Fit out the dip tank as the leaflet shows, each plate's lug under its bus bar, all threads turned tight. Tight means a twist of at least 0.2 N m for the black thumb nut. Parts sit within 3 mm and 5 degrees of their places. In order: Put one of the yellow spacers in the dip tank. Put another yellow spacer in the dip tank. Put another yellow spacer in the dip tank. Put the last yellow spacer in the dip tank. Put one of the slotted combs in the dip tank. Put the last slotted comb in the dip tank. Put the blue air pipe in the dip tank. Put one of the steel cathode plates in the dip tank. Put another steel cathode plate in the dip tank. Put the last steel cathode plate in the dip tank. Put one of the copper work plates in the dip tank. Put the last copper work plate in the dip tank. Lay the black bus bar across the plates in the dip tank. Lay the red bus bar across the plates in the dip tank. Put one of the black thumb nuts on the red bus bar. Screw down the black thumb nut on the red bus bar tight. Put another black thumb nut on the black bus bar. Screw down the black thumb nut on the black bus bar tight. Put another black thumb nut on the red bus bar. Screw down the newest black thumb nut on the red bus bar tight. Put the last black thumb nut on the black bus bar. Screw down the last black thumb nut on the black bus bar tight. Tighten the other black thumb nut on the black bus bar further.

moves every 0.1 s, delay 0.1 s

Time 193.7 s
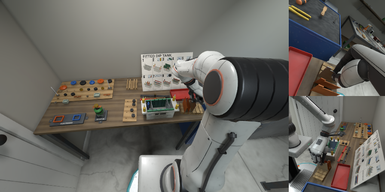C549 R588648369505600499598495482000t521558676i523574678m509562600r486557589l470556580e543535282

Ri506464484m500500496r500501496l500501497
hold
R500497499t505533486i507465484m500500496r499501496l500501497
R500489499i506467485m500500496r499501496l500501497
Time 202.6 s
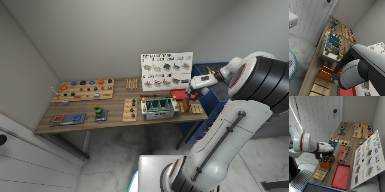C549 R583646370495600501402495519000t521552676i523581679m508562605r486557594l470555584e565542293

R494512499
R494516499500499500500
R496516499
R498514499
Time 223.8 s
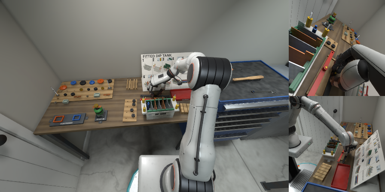C549 R526667402493600500400493503019t522547677i534587678m509587678r486557594l469556585e549555317

Rt500505500i500494500m500494500
Rt500506500i500494500m500494500
Rt500506500i500494500m500494500
R500502499t500506499i499499499m500499499
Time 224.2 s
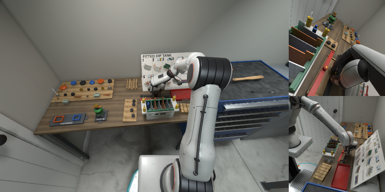C549 R526667402494600500400494503009t522551677i534582679m509580679r486557594l469556585e549555317

Rt500504498i499497498m500498498
Rt500509497i498494498m500496498r500501497l501500498
Rt501512496i498491498m499492497r500500496l501501496
R500500499t501513496r500500496
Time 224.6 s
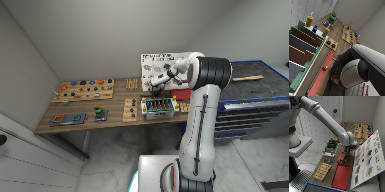C549 R526667402494600500400494503005t522553677i534581678m509579678r486557592l470556584e549555317

R500492499r500500496l501501496
R500480499t501513496i499492497m500496498r500500496l501501497
R500462499r500501496l501501497
R501449498r500501496l500501497
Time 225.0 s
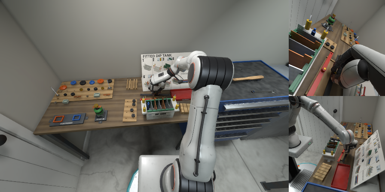C549 R526661402493600500400493503004t522553677i534580679m508577678r486557587l470557579e549553316

R501442493500499500500
R502443485r500501496l500501497
R505451471500497500500
R508460458499496500500r499501497l500501497
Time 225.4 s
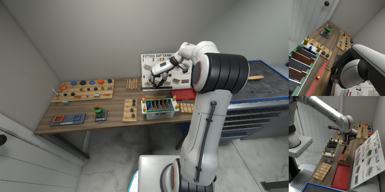C549 R526638397494600501400494502004t521553677i535579678m509577678r486558583l470559575e548546306

R509473448499496500500
R510483443499495500500r499502498
R509490443498494500500
R507494447498495500500
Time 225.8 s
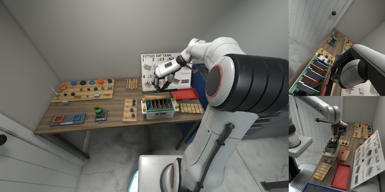C549 R530628375494600502400494495004t521553677i535579678m509577678r486560580l469559573e547537287

R503502457498497500500
R499508467
R498511480
R499510491498499500500
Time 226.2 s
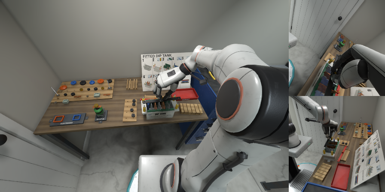C549 R530630359493600501401493492004t521553677i535579678m509577678r485560580l469559573e544533273

R500506497
hold
hold
hold
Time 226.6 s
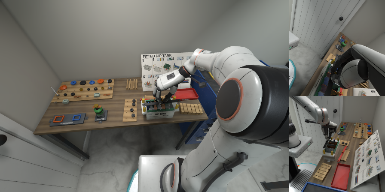C549 R530632357493600500401493491004t521553677i535579678m509577678r485560580l469559573e544533272

R501500499499503500500
R501501499498506500500
R501502499
R501503499500502500500
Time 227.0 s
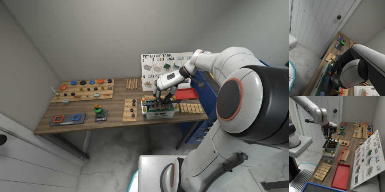C549 R530633357493600498400493496004t521553677i535579678m509577678r485560580l469559573e544533272

hold
R500500499
hold
hold
hold
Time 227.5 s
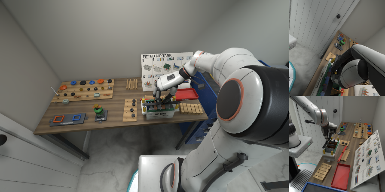C549 R530634357493600499400493497004t521553677i535579678m509577678r485560580l469559573e544533272

R500499500
R500501500
R500503500
R500505499
R500505499501500500500
R501506499
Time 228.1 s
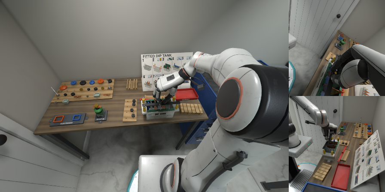C549 R530635357493600498400493497004t521553677i535579678m509577678r485560580l469559573e544533273

R501508499
R500509499
R500507500t502514496i497492497m500497499r500501499l500500499
R500503499
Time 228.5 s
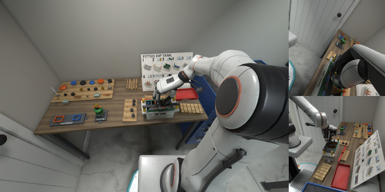C549 R530639357493600499400493497004t521553677i535579678m509577678r485560580l469559573e545533274

R501501499
hold
hold
hold
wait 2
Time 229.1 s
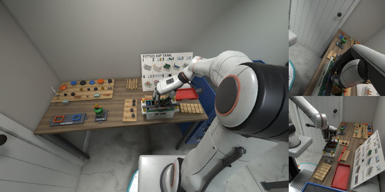C549 R530640357493600499400493497004t521554677i534580678m509577678r486561579l468559572e545533275

R500500500
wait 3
Rt501507498i499495498m500498499
Rt501500500i500499500m500499500
Rt500499500i500501500m500501500
Rt500498500i500502500m500502500
Rt500498500i499502500m500503500
Rt500497500i499503500m500504500
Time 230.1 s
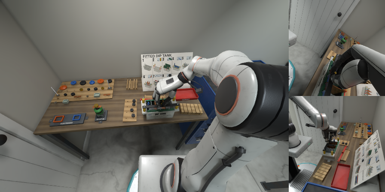C549 R530640357493600499400493497007t521552677i534582679m509578678r486561579l468560572e545533275

Rt500492500i499507500m500510500r500498505l501498504
Rt500491500i500507499m500508500
Rt500491500i501503499m500505500r500498510l501497508
Rr500498507l500499505
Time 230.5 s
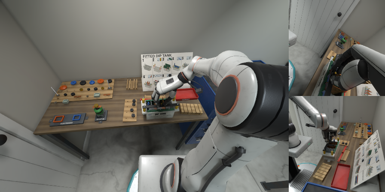C549 R530640357493600499400493497019t521547676i533588678m509587678r486559583l469558575e545533275

R501496499t500496500r500500505l501499503
R501488499i500499500r500500503l501500502
R500484502t500501500r500500503l501500502
R498487507t500503500r500500503l500500502
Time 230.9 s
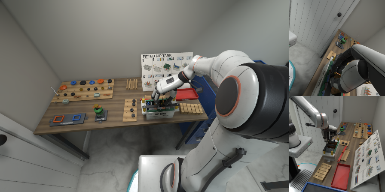C549 R530638357493600499400493497026t521541676i534588678m509588678r486558590l469556580e545533274

R497493518t500504500r500499502l500500503
R495496531500501501500r500499502
R494501544500503501500
R492507554500503500500l501499501
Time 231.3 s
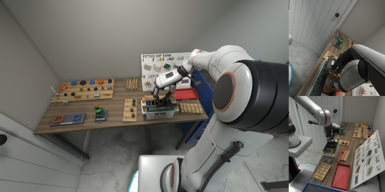C549 R529634365493600499400493498022t521545676i534588678m509588678r486557593l469556584e545534279

R492516553501503500500
R493527546502503500500
R496536530
R498542515
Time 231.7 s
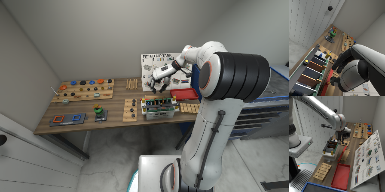C549 R526641387493600498400493502021t521545676i534588678m509588678r486557594l470555585e548542299

R499540505503501500500
R500530500
R501517498
hold
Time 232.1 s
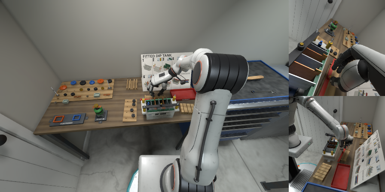C549 R525658392493600499400493503021t521545676i534588678m509588678r486557594l470555585e548547307

hold
hold
R500500499
R500501499
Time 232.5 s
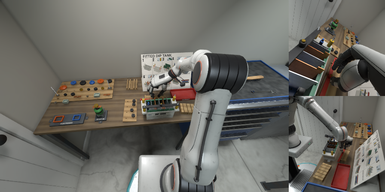C549 R525659392493600500400493503021t521545676i534588678m509588678r486557594l470555585e549547307

R500505499
R500509498
R499512498
R500513498
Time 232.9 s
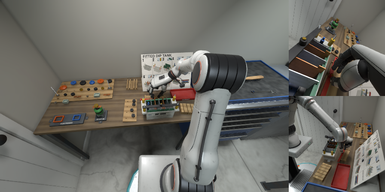C549 R525662391493600500400493503021t521545676i534588678m509588678r486557594l470555585e549547308

R500512499
R500509499t500502500i500498500m500497500
R500505499t500504500i500496500m500495500
Ri500496500m500495500
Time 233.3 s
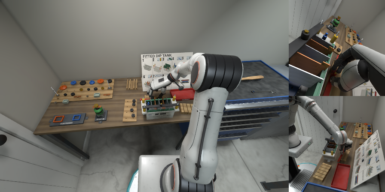C549 R525667391493600500400493503021t521546676i534587678m509588678r486557594l470555585e549549310

Rt500504500i500496500m500495500
R500502498500500501500t500504500i500496500m500495500
Rt500504500i500495500m500495500
Rt500504500i500495500m500495500
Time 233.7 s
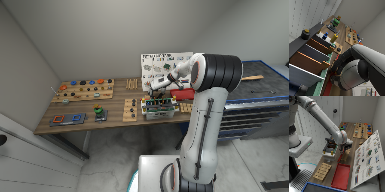C549 R525667392493600501400493503012t521549677i534583678m509581678r486557594l470555585e549549310

Rt500505500i499501500m500500499
R500502499t500505500
Rt500503499i499497499m500497499r500500499
Rt500506497i499492498m500493498r500501497l500501497
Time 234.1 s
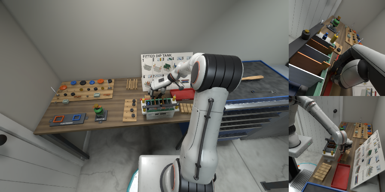C549 R525667392493600501400493503008t522552677i534582678m509580678r486557594l470555585e549549310

Rt501510496i499490497m500491497r500500496l501501496
R500501499t501512496m500494497r500500496
R500493498r500500496l501501496
R500482498i498493498m499496498r500500496
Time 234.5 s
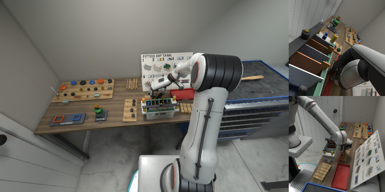C549 R525667392493600500400493503004t522552676i534579678m509576677r486557590l470556581e549549310

R500464499r500500496l501501497
R501451499r500501496l500501497
R501444496499498500500
R502442491499496500500r500501496l500501497
